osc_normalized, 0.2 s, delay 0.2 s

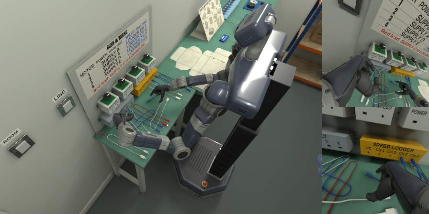R 500 21 40, 14 46 -87, 98 -20 5, 49, tips 16 6 126, 15 96 127, 6 43 74, -10 40 67, -22 39 60. L 473 361 291, 9 -87 -48, -93 -25 26, 10, tips 17 -29 106, 18 -65 108, 6 -43 75, -10 -40 66, -21 -39 60. Base. Camera 17 817 1216, 28 -51 -81, -86 -51 2

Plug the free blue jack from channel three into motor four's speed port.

[0.000, 0.000, 0.000, 0.000, 0.000, 0.000, -0.49, 0.000, 0.000, 0.000, 0.000, 0.000, 0.000, 0.000, 0.000, 0.000, 0.000, 0.000, 0.000, 0.000, 0.000, 0.000, 0.000, 0.000, 0.000, 0.000, 0.000, 0.000, 0.78, 0.000, 0.000, 0.000, 0.000, 0.000, 0.000, 0.000, 0.000, 0.000, 0.000, 0.000, 0.000, 0.000, 0.000, 0.000, 0.000, 0.000, 0.000]
